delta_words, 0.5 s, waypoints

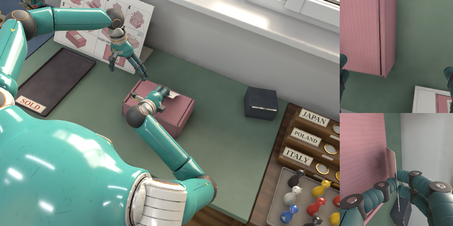R 87 952 870, 38 43 82, 19 -90 39, 0, tips 0 -6 145, 12 6 147, -12 7 146. L -52 968 988, 23 97 -8, -87 24 43, 126, tips 0 75 145, 12 -74 147, -12 -74 146. Base. Camera 1861, 9 77 63, 99 -11 0

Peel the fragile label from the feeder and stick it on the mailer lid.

R left 6 down 34 near 14 tipnear 1t500512493i500486493m500489495 L right 66 down 3 near 15 tipaway 0t500501500i500500500m500500500
